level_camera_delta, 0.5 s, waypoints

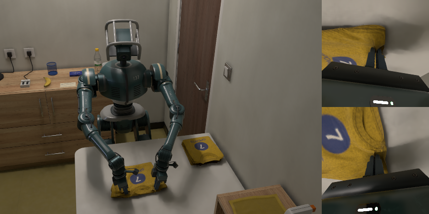R -143 1276 1253, 20 98 6, 24 1 -97, 2. L 17 1275 1293, -19 98 -5, 24 -1 -97, 6. Base. Camera 2077, 2 51 86, 100 -3 0

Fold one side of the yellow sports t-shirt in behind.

R500483505499500500498 L499485505500500500501 B500500500
